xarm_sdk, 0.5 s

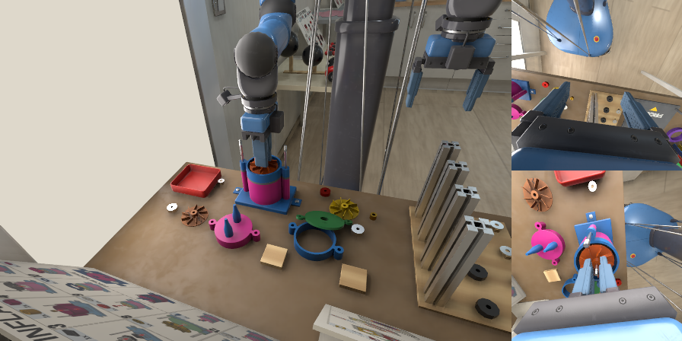R 368 -167 120, 0 -1 -100, -100 0 0, 15. L 213 171 215, 0 0 -100, 0 100 0, 94. Base. Camera 830 22 462, -73 -33 -60, -36 93 -8
right.set_servo_cartesian([367.8, -166.8, 119.7, -179.8, -0.4, -90.0])
right.set_gripper_position(135)
left.set_servo_cartesian([212.5, 171.1, 215.1, 180.0, 0.0, -180.0])
left.set_gripper_position(850)
base.move(0.0, 0.0, 0.0)

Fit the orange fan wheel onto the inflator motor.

right.set_servo_cartesian([367.9, -166.8, 109.3, -180.2, -0.1, -90.5])
right.set_gripper_position(261)
base.move(0.1, 0.1, 0.0)
